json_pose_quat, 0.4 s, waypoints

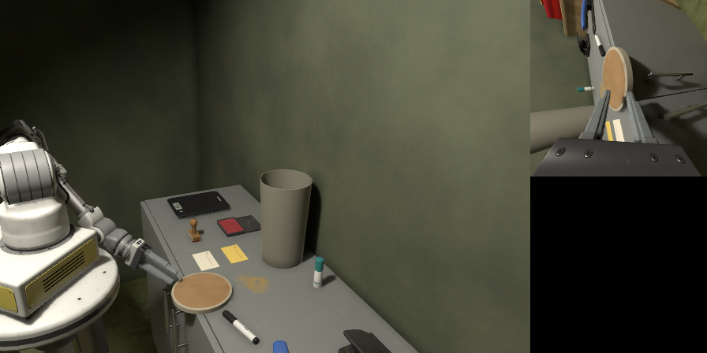R 292 -160 37, 2 -90 -43, -1 43 -90, 30. Camera -599 -723 783, 88 28 -38, 32 -95 3
{"arm": {"position": [0.292, -0.160, 0.037], "rotation": [0.007, -0.010, 0.846, -0.533], "gripper": 0.030}}

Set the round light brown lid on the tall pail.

{"arm": {"position": [0.292, -0.143, 0.013], "rotation": [0.006, -0.010, 0.731, -0.683]}}
